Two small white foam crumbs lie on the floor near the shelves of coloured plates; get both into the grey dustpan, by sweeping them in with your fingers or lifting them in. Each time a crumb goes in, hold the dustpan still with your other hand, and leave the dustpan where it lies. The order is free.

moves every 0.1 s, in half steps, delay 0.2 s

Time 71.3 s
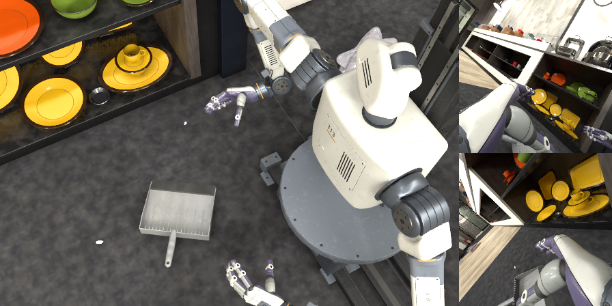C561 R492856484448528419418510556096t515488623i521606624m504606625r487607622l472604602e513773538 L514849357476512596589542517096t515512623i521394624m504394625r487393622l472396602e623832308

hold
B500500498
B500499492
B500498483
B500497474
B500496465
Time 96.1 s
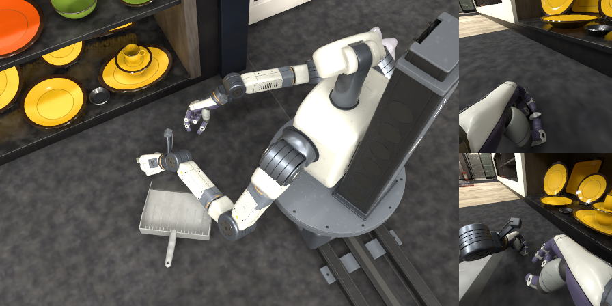C561 R466900497478578441403491525013t515527625i515566625m506544575r490540566l478539560e580870542 L422933484488585552597500523007t517473606i519445608m507457574r490460566l478461560e505884400

Lt500497500i500502499m500500497r500500498l501500498
L502500500r500500497
L502494500t500497500i500502499m500500497l501500497
L500486498t500497500i501503499m500500497r500500497
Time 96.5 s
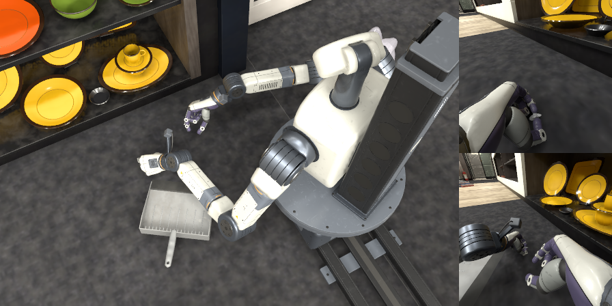C561 R466900497478578441403491525013t515527625i515566625m506544575r490540566l478539560e580870542 L422933484488585552597500523005t518472606i519447607m507457573r490459565l479461559e505884400

L500480498t500498500m500500497r500500497l500500498
L500478500r500499498l500499498
L500478500i500503498
L498480500
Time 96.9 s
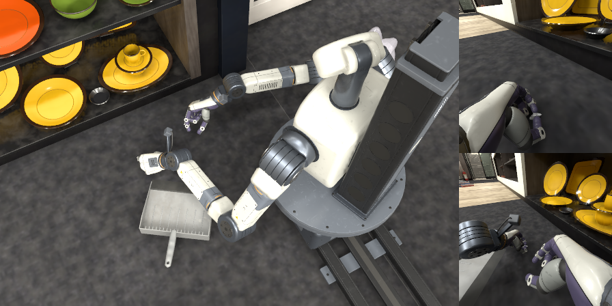C561 R466900497478578441403491525013t515527625i515566625m506544575r490540566l478539560e580870542 L422930484488585552597500523002t518469606i520447608m507457569r490460561l479461556e504883399

hold
L500496500
hold
hold
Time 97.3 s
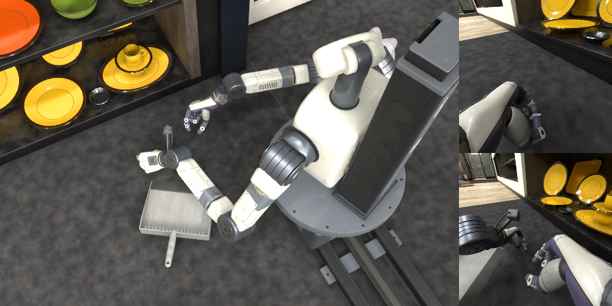C561 R466900497478578441403491525013t515527625i515566625m506544575r490540566l478539560e580870542 L422927484488585552597500523002t518469606i519447608m507457569r491459561l479460555e504883399

L500484500e490496492
L500464498
L500440490502504500500t499500499i500502499
L502428475506506501500l500500501
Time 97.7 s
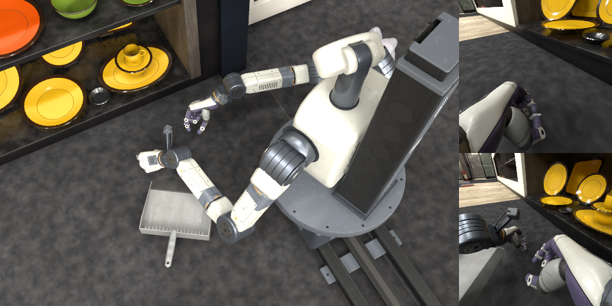C561 R466900497478578441403491525013t515527625i515566625m506544575r490540566l478539560e580870542 L422925484488585552597500523002t518469606i519447608m507457569r491459561l479460555e504883398

L502424450511510502500m500500501r499500501
L501430430515514502500
L501444419517516502500i500501499r500500501
L503458419515516502500m500500501r500500501l500501501
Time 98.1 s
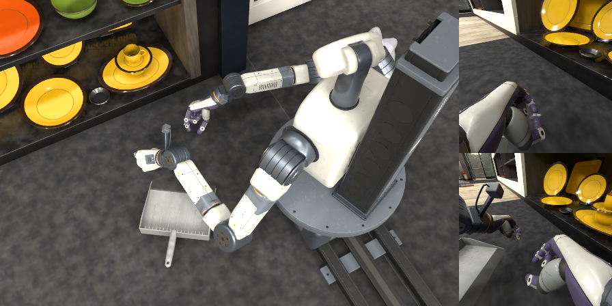C561 R466900497478578441403491525013t515527625i515566625m506544575r490540566l478539560e580870542 L423911477490582556598500518003t517470606i519448608m507457569r490459561l479460556e501880390

L503470429511512502500e498444408
L503478446508508500500m500500501
L501488471r500500501
L499496488
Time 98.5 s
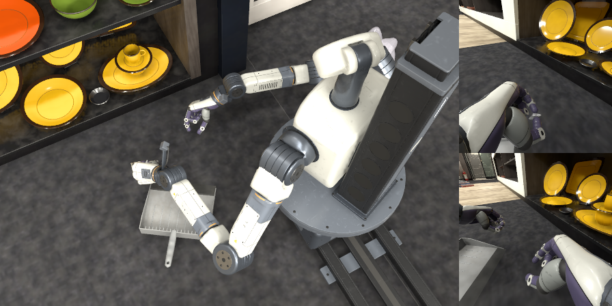C561 R466900497478578441403491525013t515527625i515566625m506544575r490540566l478539560e580870542 L423903463494576564600500509003t517470606i519447608m507457570r490459562l478461557e501870369

L500500498m499499501
hold
hold
B497501501
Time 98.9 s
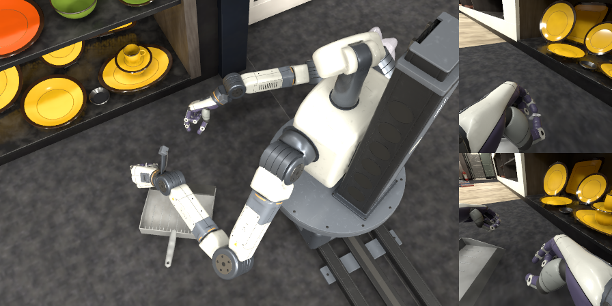C561 R466900497478578441403491525013t515527625i515566625m506544575r490540566l478539560e580870542 L423902460495575565600500508003t517470606i519447608m506457571r490459563l478461557e501867364

B488505503
B474510507
B459514511
B449518513
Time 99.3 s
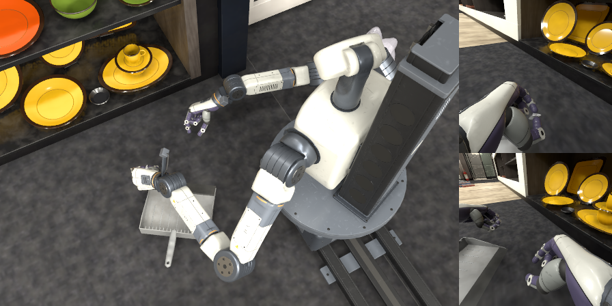C561 R467900494478578441403491524013t515527625i515566625m506544575r490540566l478539560e580870541 L424902457495576565600500509003t517470606i519447608m506456571r490459563l478461557e502867363

B443522514
B442523515
B444523515
B450521514
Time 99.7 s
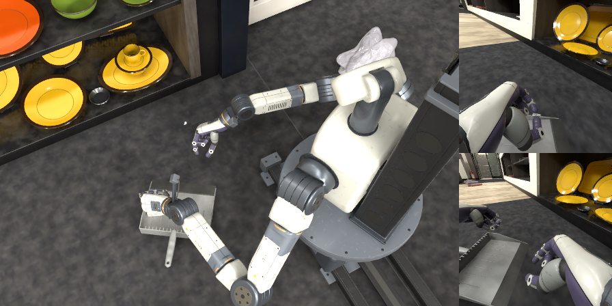C561 R476900470481578440402491520013t515527625i515566625m506544575r490540566l478539560e587870522 L435902431492576565599500512003t517470606i519447608m506456571r490459563l478461557e515867342

B459517511
B472512507
B486506504
hold
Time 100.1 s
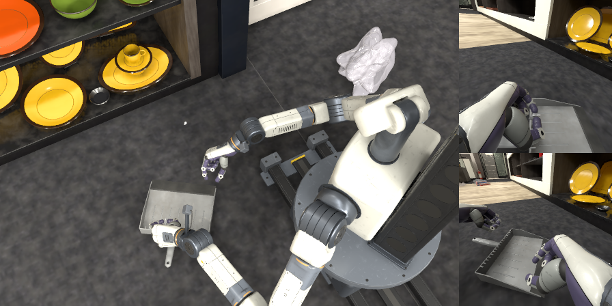C561 R484900447483578440402491517013t515527625i515566625m506544575r490540566l478539560e594870502 L445902406490575565599500516003t517470606i519447608m506456571r490459563l478461557e529867319

hold
hold
hold
hold
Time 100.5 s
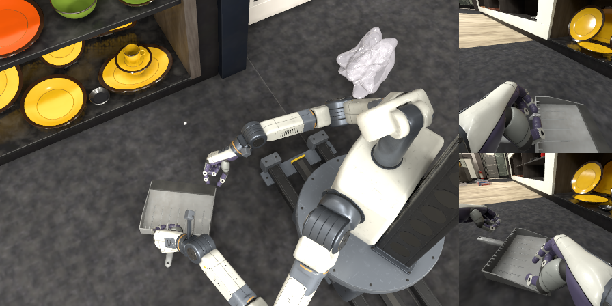C561 R485900444483578439402491516013t515527625i515566625m506544575r490540566l478539560e595870498 L445902404489575565599500516003t517470606i519447608m506456571r490459563l478461557e531867315

R499526488
R498554474
R496582458
R493590456
R496586458
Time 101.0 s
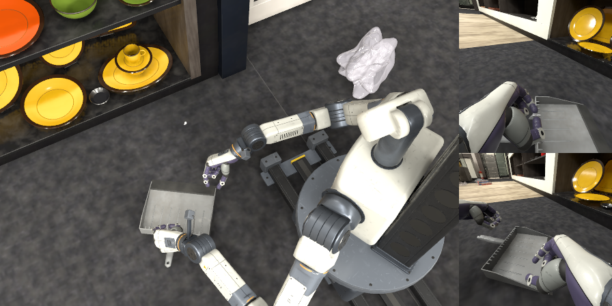C561 R484905442483578439402491516013t515527625i515566625m506544575r490540566l478539560e594871496 L446902404489576565599500516003t517470606i519447608m506456571r490459563l478461557e531867315

R498572466
R498554474
R498538482
R498520490
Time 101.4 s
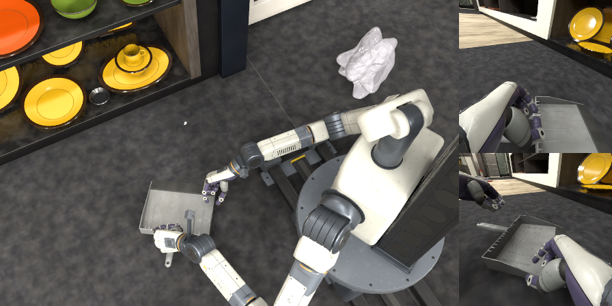C561 R483921434483578439402491516013t515527625i515566625m506544575r490540566l478539560e593875487 L446902404489576565599500516003t517470606i519447608m506456571r490459563l478461557e531867315

R499508496
hold
hold
hold
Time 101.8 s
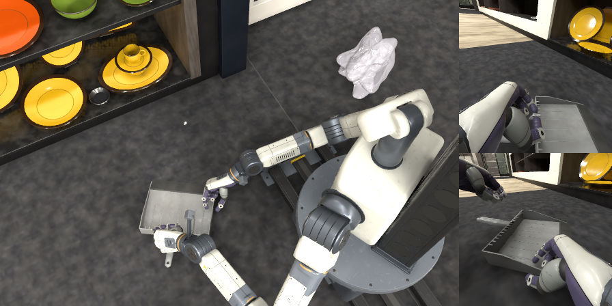C561 R483926431483578439402491516013t515527625i515566625m506544575r490540566l478539560e592876484 L446902404489576565599500516003t517470606i519447608m506456571r490459563l478461557e531867315

hold
Rt500507500i500495500
hold
Ri500495500
Rt500506500i500495500
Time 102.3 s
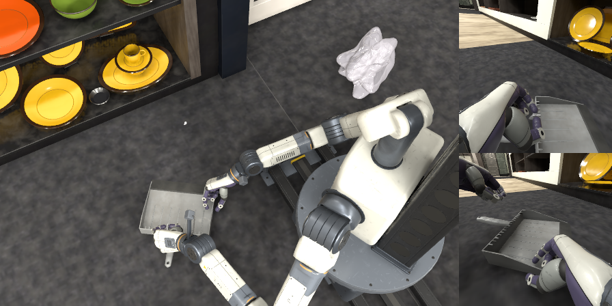C561 R483926431483578439402491516009t515530625i515564626m506544575r490540566l478539560e592876484 L446902404489576565599500516003t517470606i519447608m506456571r490459563l478461557e531867315

Rt500505500i501495500
Rt500505500i501494500
Rt500501500i501494500 Lt500496501i500501500m500500504r500501503l501500503
Ri500495500
